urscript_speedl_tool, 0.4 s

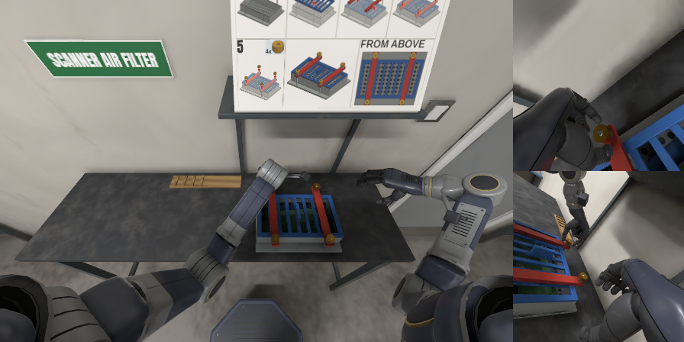R 376 504 341, -31 93 21, -76 -38 53, 65, tips 15 7 124, 21 86 126, 4 87 125, -12 87 122, -28 89 109. L 61 586 434, 0 100 0, -4 0 -100, 21, tips 15 -22 124, 15 -72 126, 7 -43 74, -10 -40 66, -21 -39 60. Base. Head 0 49. Camera 685, 0 75 66, 100 0 0

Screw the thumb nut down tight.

speedl(in_tool([0.000, 0.000, 0.000, 0.00, 0.00, 0.00]), a=5) # right
rq_move(84) # right
set_thumb([0.000, 0.000, 0.000]) # right
set_index([0.000, 0.000, 0.000]) # right
set_middle([0.000, 0.000, 0.000]) # right
set_ring([0.000, 0.000, 0.000]) # right
set_little([0.000, 0.000, 0.000]) # right
speedl(in_tool([-0.002, 0.001, 0.002, -0.01, 0.00, -0.15]), a=5) # left
rq_move(199) # left
set_thumb([0.000, 0.000, 0.000]) # left
set_index([0.000, 0.000, 0.000]) # left
set_middle([0.000, 0.000, 0.000]) # left
set_ring([0.000, 0.000, 0.000]) # left
set_little([0.000, 0.000, 0.000]) # left
set_base([0.000, 0.000, 0.000])
set_head([0.00, 0.00])
